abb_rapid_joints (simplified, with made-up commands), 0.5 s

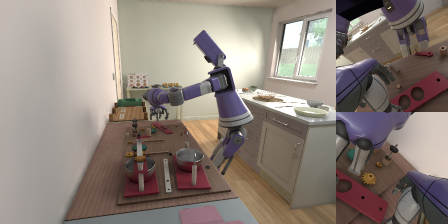R joints 75 16 -66 83 47 -62 15, 542 63 64, 0 0 -100, 71 70 0, 44, tips 15 6 124, 15 87 126, 6 44 75, -10 40 66. L joints 89 38 -78 75 112 -93 -99, 455 152 95, -1 0 -100, 71 70 0, 59, tips 15 -10 124, 24 -84 125, 6 -84 125, -10 -40 66. Torso joints 487. Base. Camera 30 1463 542, 27 -92 -28, -96 -28 0
T_ROB_R: MoveAbsJ [74.6,15.7,-65.8,83.0,46.8,-61.8,14.7], v10, fine, tool0;
T_ROB_R: g_MoveTo 44.0;
T_ROB_R: Set_thumb [15.2,6.3,124.1];
T_ROB_R: Set_index [15.0,86.9,125.7];
T_ROB_R: Set_middle [6.2,43.9,74.8];
T_ROB_R: Set_ring [-10.2,40.2,66.0];
T_ROB_L: MoveAbsJ [88.9,37.9,-77.5,75.5,111.8,-92.8,-99.0], v10, fine, tool0;
T_ROB_L: g_MoveTo 58.8;
T_ROB_L: Set_thumb [15.0,-10.2,124.1];
T_ROB_L: Set_index [24.0,-84.0,125.5];
T_ROB_L: Set_middle [6.5,-84.0,125.4];
T_ROB_L: Set_ring [-9.8,-40.3,65.9];
Set_torso [487.1];
Set_base [0.0,0.0,0.0];

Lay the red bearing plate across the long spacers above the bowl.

T_ROB_R: MoveAbsJ [74.6,15.6,-65.8,83.0,46.9,-61.8,14.7], v10, fine, tool0;
T_ROB_R: g_MoveTo 43.7;
T_ROB_R: Set_thumb [15.3,6.2,124.1];
T_ROB_R: Set_index [15.0,87.1,125.7];
T_ROB_R: Set_middle [6.1,43.8,74.2];
T_ROB_R: Set_ring [-10.2,40.2,65.3];
T_ROB_L: MoveAbsJ [87.5,36.8,-77.7,73.6,110.6,-91.7,-100.6], v40, fine, tool0;
T_ROB_L: g_MoveTo 66.4;
T_ROB_L: Set_thumb [15.1,-5.9,123.9];
T_ROB_L: Set_index [23.9,-87.4,125.3];
T_ROB_L: Set_middle [6.5,-87.3,125.3];
T_ROB_L: Set_ring [-9.8,-40.5,65.5];
